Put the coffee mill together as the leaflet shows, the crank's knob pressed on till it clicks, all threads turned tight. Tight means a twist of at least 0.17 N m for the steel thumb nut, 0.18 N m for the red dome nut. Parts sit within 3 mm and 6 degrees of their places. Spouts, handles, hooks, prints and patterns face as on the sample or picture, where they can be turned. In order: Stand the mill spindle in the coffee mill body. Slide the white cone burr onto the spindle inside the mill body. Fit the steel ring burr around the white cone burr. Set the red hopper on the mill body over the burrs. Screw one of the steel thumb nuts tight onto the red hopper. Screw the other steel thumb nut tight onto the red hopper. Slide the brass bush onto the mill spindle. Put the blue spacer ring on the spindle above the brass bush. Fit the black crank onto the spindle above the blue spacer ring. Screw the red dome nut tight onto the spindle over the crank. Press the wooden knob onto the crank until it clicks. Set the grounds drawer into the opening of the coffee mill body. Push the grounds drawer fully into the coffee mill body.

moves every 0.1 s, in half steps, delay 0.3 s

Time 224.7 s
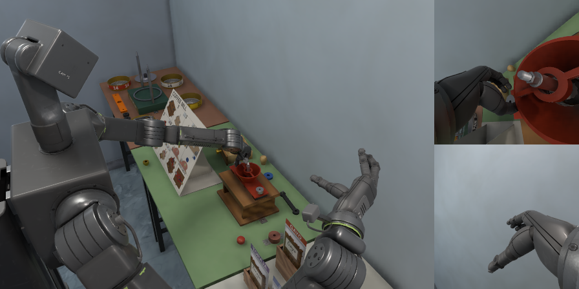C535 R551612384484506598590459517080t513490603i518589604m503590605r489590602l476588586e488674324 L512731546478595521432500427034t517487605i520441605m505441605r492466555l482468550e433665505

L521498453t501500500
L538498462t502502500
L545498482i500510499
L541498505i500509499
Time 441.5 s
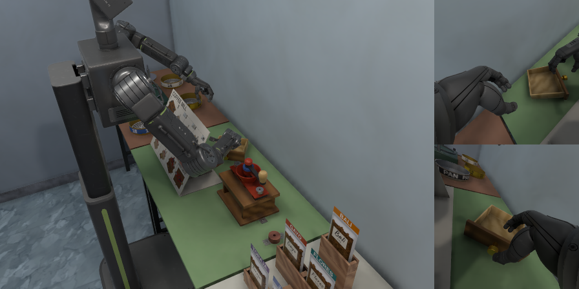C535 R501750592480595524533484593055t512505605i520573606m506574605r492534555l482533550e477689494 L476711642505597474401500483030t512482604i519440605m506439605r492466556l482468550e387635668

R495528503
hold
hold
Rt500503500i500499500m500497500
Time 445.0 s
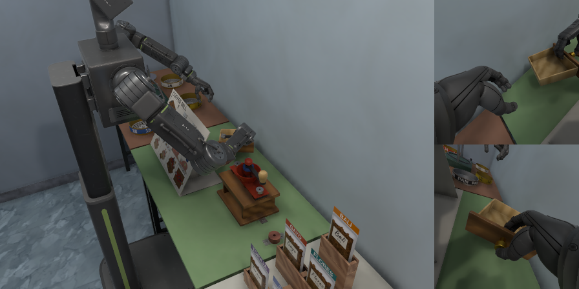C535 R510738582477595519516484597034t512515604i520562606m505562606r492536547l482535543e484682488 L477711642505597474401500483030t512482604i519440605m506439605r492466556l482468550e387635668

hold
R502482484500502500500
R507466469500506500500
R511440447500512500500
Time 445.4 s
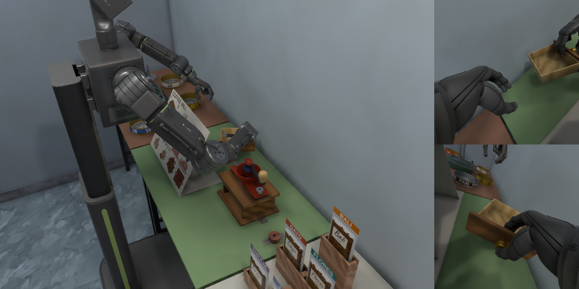C535 R511736581477595520515484597034t512515604i520562606m505562606r492536547l482535543e485681486 L477711642505597474401500483030t512482604i519440605m506439605r492466556l482468550e387635668

R514420429502518501500e510464413
R513406416502526501500 Le510494501
R509400409502532501500
R504400405502536501500
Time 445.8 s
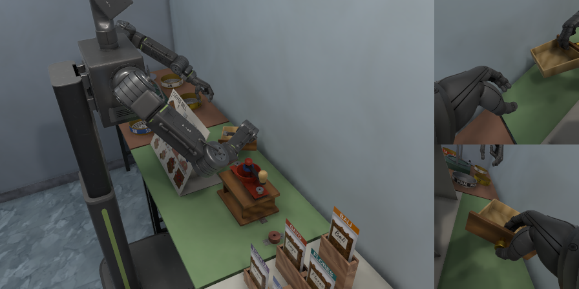C535 R512731577478595520519484597034t512515604i520562606m505562606r492536547l482535543e486680482 L477711642505597474401500483030t512482604i519440605m506439605r492466556l482468550e387635668

R499402402502538501500
R494406398502538501500
R488410395502536501500
R482416389500534500500
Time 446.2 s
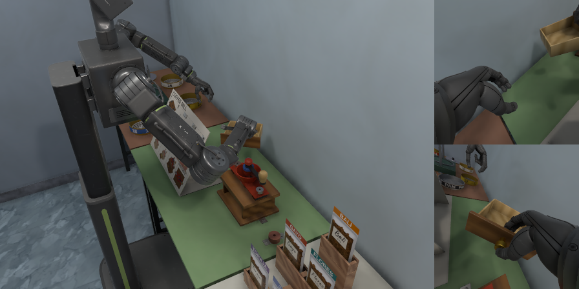C535 R514716563482595524535484592034t512515604i520562606m505562606r492536547l482535543e486672465 L477711641505597474401500483030t512482604i519440605m506439605r492466556l482468550e388634668

R477424385500528500500
R469436381500522500500
R464448379502516501500
R456460377
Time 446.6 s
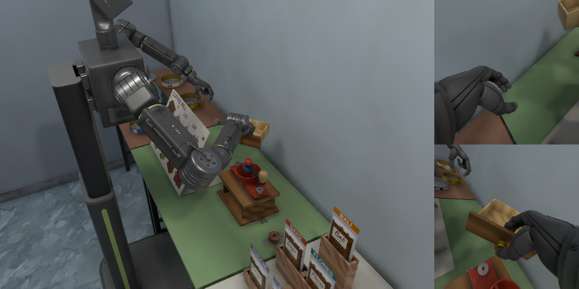C535 R513703547487595527552484584034t512515604i520562606m505562606r492536547l482535543e481662448 L477711641505597474401500483030t512482604i519440605m506439605r492466556l482468550e388634668

R450470376500506500500
R446480376500502500500
R441490377
R435500379t503522494i498489497m500489496
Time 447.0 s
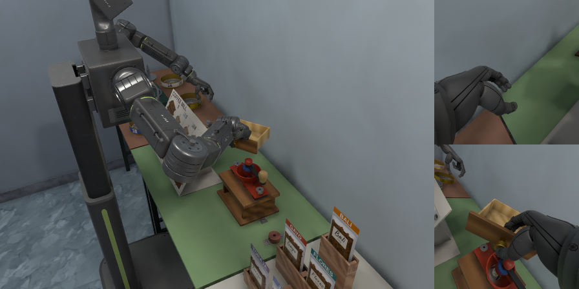C535 R508695528489595529560483578034t512515604i520562606m505563606r492536547l482535543e473640432 L477711641505597474401500483030t512482604i519440605m506439605r492466556l482468550e388634668

R430510380
R425522385e462410510
R419534390e471438508
R417546397500502500500e480468505
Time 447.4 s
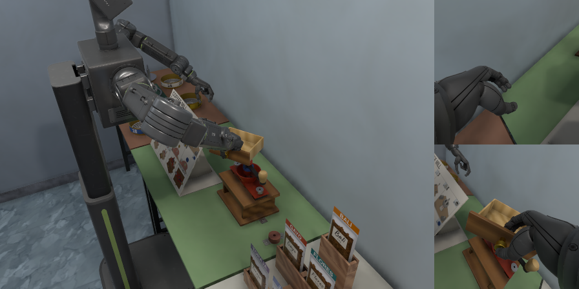C535 R499694509489595528560483578034t512515604i520562606m505562606r492536547l482535543e466611428 L477711641505597474401500483030t512482604i519440605m506439605r492466556l482468550e388634668

R415556405500504500500e483492495
R413568417500508500500
R412578431498512499500
R413592454498520499500
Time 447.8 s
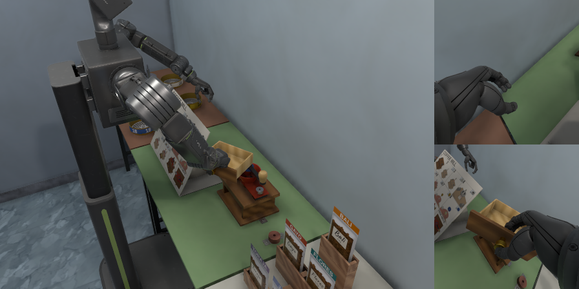C535 R487699493489595529561483578034t513516604i519562605m505562605r492536547l482535543e460599429 L477711641505597474401500483030t512482604i519440605m506439605r492466556l482468550e388634668

R419602479498526499500
R429608509500532500500
R439612531498538501500t501521495
R453614547498540501500
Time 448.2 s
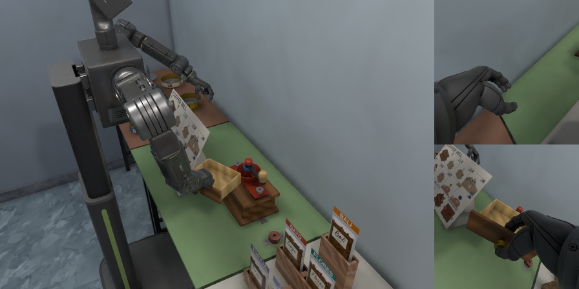C535 R475711483492595530566483573034t513516604i519562605m505562605r492536547l482535543e458604426 L477711641505597474401500483030t512482604i519440605m506439605r492466556l482468550e388634668

R465616557496542501500
R483614560496540501500
R498606560496536501500
R512592553498528499500
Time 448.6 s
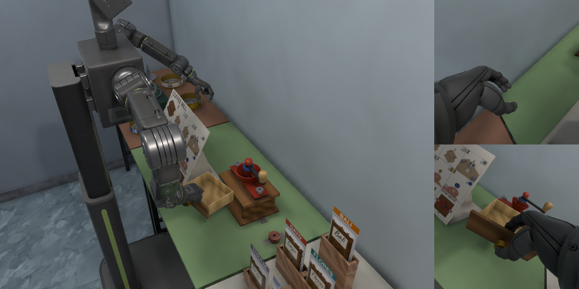C535 R466729488498595532580482558034t513515604i519562605m505562605r492536547l482535543e463625425 L477711641505597475401500483030t512482604i519440605m506439605r492466556l482468550e388634668

R521576543498520499500
R524558532t500522495
R523544521500508500500
R517526513
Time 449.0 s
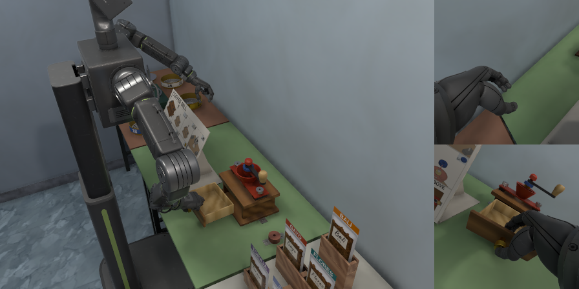C535 R466745497503595531589484542034t513515604i519562605m505562605r492536547l482535543e468649431 L477711641505597475401500483030t512482604i519440605m506439605r492466556l482468550e388634668

hold
hold
R500500500
hold
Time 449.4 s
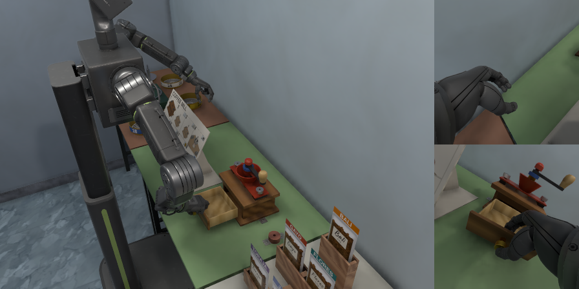C535 R470753500504595530591484539034t512515604i519562605m505562605r492536547l482535543e469657436 L477711641505597474401500483030t512482604i519440605m506439605r492466556l482468550e388634668

hold
R498498499499500498500
hold
hold
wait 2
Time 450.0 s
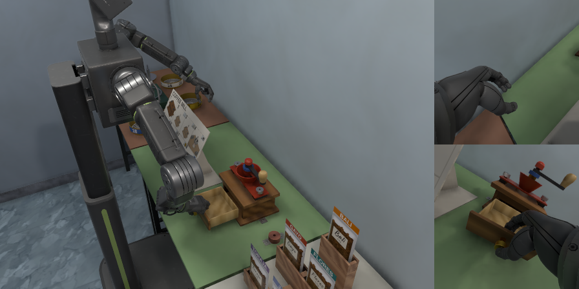C535 R470753501504595530591484538034t512515604i519562605m505562605r492536547l482535543e470658436 L477711641505597474401500483030t512482604i519440605m506439605r492466556l482468550e388634668

hold
hold
hold
R498498501
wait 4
R503502503502502499500
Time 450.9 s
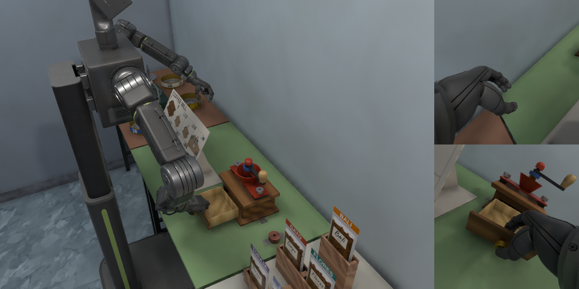C535 R470753501505595529591484538034t512515604i519562605m505562605r492536547l482535543e470658437 L477711641505597474401500483030t512482604i519440605m506439605r492466556l482468550e388634668

R509506507503504497500
R516506509503506497500
R520504510
R522500510
R520498510
R515498506
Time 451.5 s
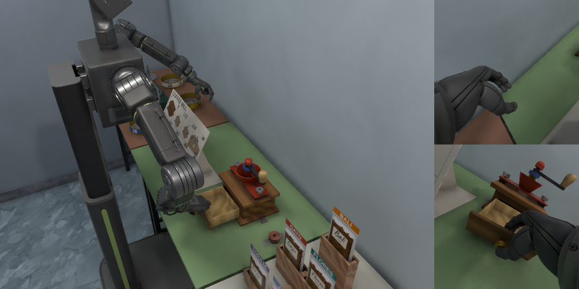C535 R471754502506595530591483537034t512515604i519562605m505562605r492536547l482535543e470659437 L477711641505597474401500483030t512482604i519440605m506439605r492466556l482468550e388634668

hold
hold
hold
hold
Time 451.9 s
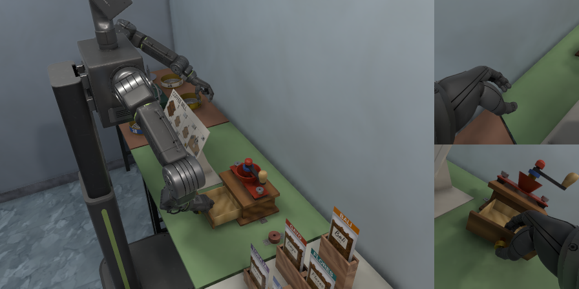C535 R475754503506595530592483536034t512515604i519562605m505562605r492536547l482535543e470660438 L477711641505597474401500483030t512482604i519440605m506439605r492466556l482468550e388634668

R509498505
R520498510
R533498516
R538498519
R542498520
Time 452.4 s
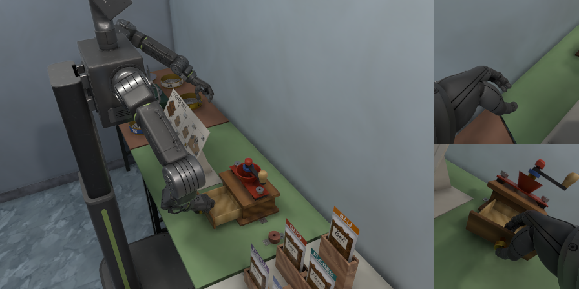C535 R475754504506595530592482536034t512515604i519562605m505562605r492536547l482535543e471660438 L477711641505597474401500483030t512482604i519440605m506439605r492466556l482468550e388634668

R543498518
R539498517
R535498516
R526496512
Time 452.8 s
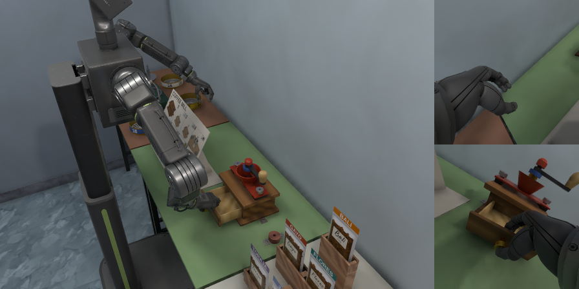C535 R481754506506595530592482536034t512515604i519562605m505562605r492536547l482535543e472660439 L477711641505597474401500483030t512482604i519440605m506439605r492466556l482468550e388634668

hold
hold
R500498500
hold
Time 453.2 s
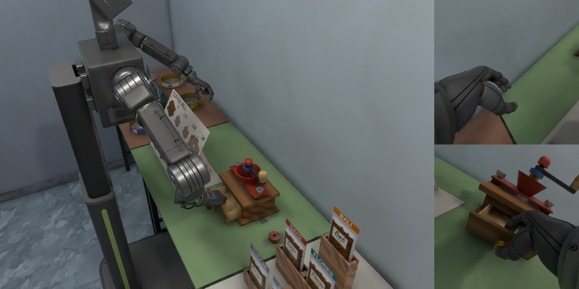C535 R487754509506595530592482536034t512515604i519562605m505562605r492536547l482535543e474660440 L477711641505597474401500483030t512482604i519440605m506439605r492466556l482468550e388634668

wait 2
R498498499500500500500t501512498i500495499m500495498
Rt501500500i500499500m500499500
Rt500499500i500501500m500501500
Rt500499500i500502500m500502500
Rt500499500i500502500m500502500
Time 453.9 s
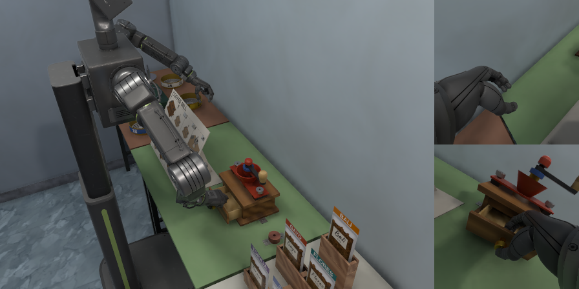C535 R488754509506595530592483536035t512514604i520562605m505563605r492536547l482535543e474660441 L477711641505597474401500483030t512482604i519440605m506439605r492466556l482468550e388634668

Rt500498500i500503500m500503500
R498500499t500497500m500503500
Rr500500501l500500501
Rt500499500i500501500l500499503
Rt500501500r500498505
R498490499t501499500i500503500m500502500r500499503l500498505
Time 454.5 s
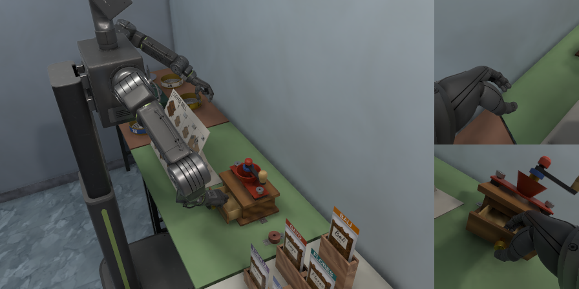C535 R488754509506595530592483536043t512511605i520566605m506567606r492536547l482535543e474660440 L477711641505597474401500483030t512482604i519440605m506439605r492466556l482468550e388634668

R498472499l500500503
R491456495501500498500r500500502
R477448491502500492500l501500501
R454454485506500485500l500500501
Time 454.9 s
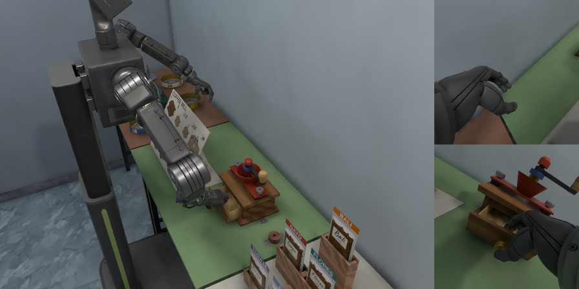C535 R488754509506595530592483536045t512510605i520568605m506568606r492534551l482533547e474660440 L477711641505597474401500483030t512482604i519440605m506439605r492466556l482468550e388634668

R427470477509500477500r500500502l500500501
R414494473512500474500l500500501
R416518474513500475500e474548509
R435540481512500480500r500500502l501499501
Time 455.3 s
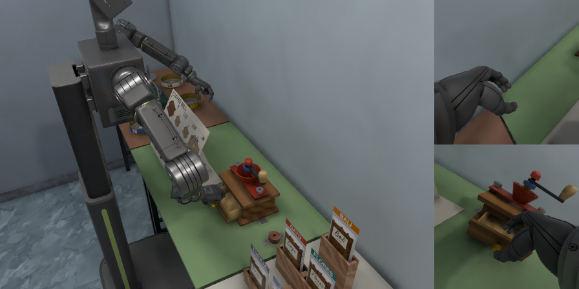C535 R484746508510594532591478535047t513509605i520569605m506569606r492534553l482533549e473656437 L477711641505597474401500483030t512482604i519440605m506439605r492466556l482468550e388634668

R460560488
R484562498
R503554503
R518536509
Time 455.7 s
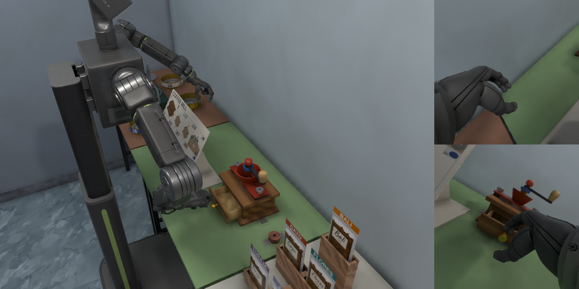C535 R473749505522590537587465533047t513509605i520569605m506569606r492534555l482533550e469661438 L477711641505597474401500483030t512482604i519440605m506439605r492466556l482468550e388634668

R532520513
R539506517
R541500518
R543498518
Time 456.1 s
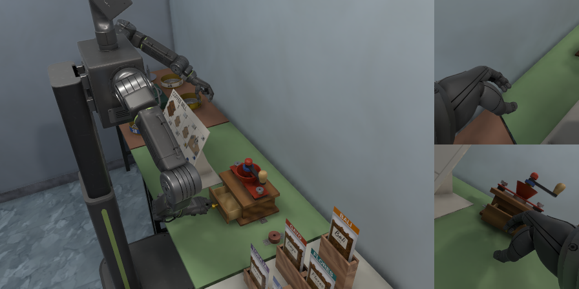C535 R473757505523590538587463533047t513509605i520569605m506569605r492534556l482533550e467668442 L477711641505597474401500483030t512482604i519440605m506439605r492466556l482468550e388634668

R541496518
R537496517
R531496515
R526498512
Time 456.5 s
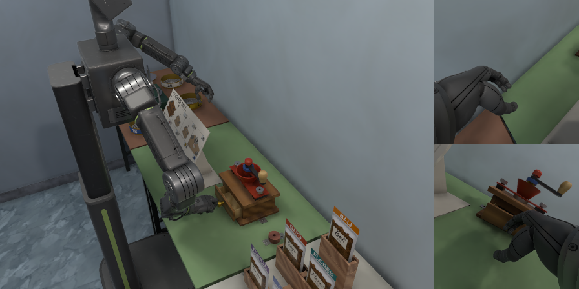C535 R480758508523590538587464533047t513509605i520569605m506569605r492534556l482533550e469668443 L477711641505597474401500483030t512482604i519440605m506439605r492466556l482468550e388634668

R522500510m499501499
R517500507
hold
hold
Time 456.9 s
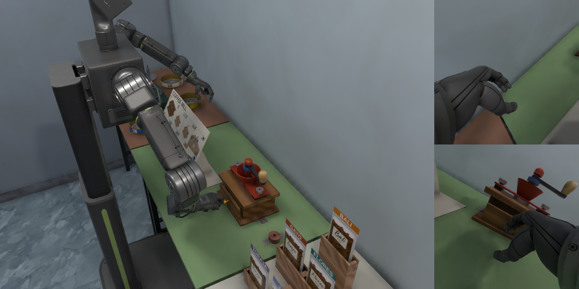C535 R485757510523590538587464533047t513509605i520569605m506569605r492534556l482533550e471668444 L477711641505597474401500483030t512482604i519440605m506439605r492466556l482468550e388634668

Rm500503501
Rm500504501
hold
Rm500505501
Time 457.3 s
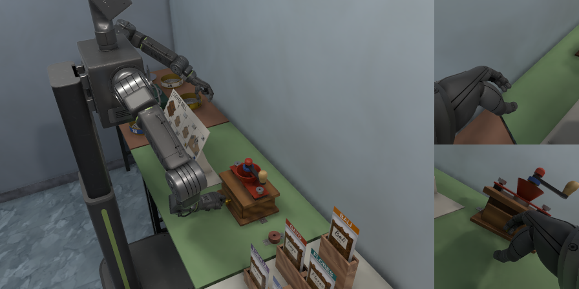C535 R486757511523590538587463533046t513509605i520569605m505567604r492534556l482533550e471668444 L476711641505597474401500483030t512482604i519440605m506439605r492466556l482468550e388634668

R497498497
R485492494m500506501
R476478489t500499500i500501500m500507501e501484490
R470462487m500504500
R476442489m500499500
R483424493i500501500
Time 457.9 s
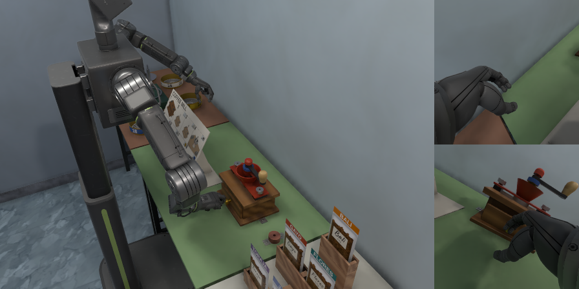C535 R486757511523590538587463533048t513509605i520569605m505571606r492534556l482533550e471668444 L477711641505597474401500483030t512482604i519440605m506439605r492466556l482468550e388634668

R493420496
R496430499
R498450499m500499500
R498470499
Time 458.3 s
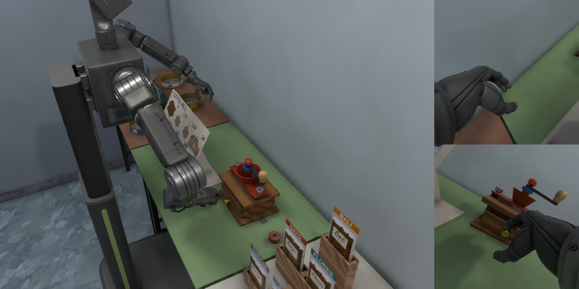C535 R482748509523590538587464533050t513508605i520570605m505572606r492534556l482533550e471662440 L477711641505597474401500483030t512482604i519440605m506439605r492466556l482468550e388634668

hold
R498494499501500498500
hold
hold
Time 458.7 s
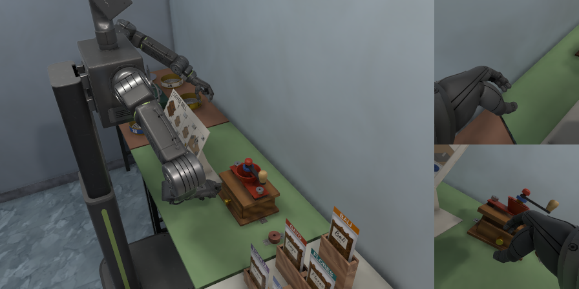C535 R482740509523590538587464533049t513508605i520570605m505571606r492534556l482533550e471656436 L477711641505597474401500483030t512482604i519440605m506439605r492466556l482468550e388634668

hold
hold
hold
hold
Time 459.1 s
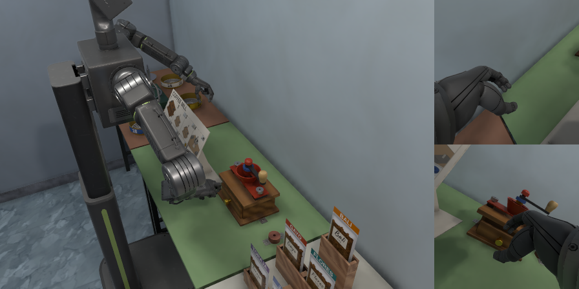C535 R482740509524590538587463533049t513508605i520570605m505571606r492534556l482533550e471656436 L477711641505597474401500483030t512482604i519440605m506439605r492466556l482468550e388634668

hold
hold
hold
hold
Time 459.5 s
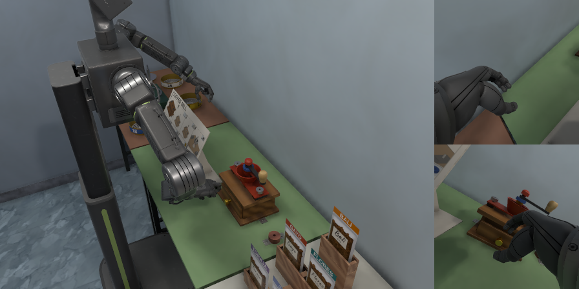C535 R482740509524590538587463533049t513508605i520570605m505571606r492534556l482533550e471656436 L477711641505597474401500483030t512482604i519440605m506439605r492466556l482468550e388634668

hold
hold
hold
hold
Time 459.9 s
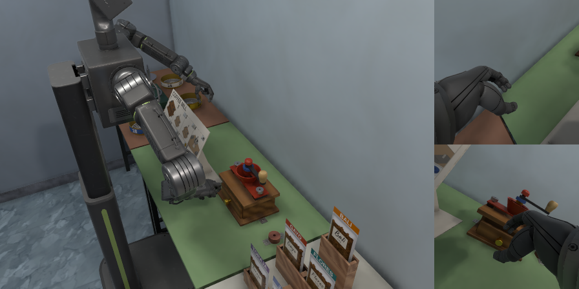C535 R482740509524590538587463533049t513508605i520570605m505571606r492534556l482533550e471656436 L477711641505597474401500483030t512482604i519440605m506439605r492466556l482468550e388634668

done
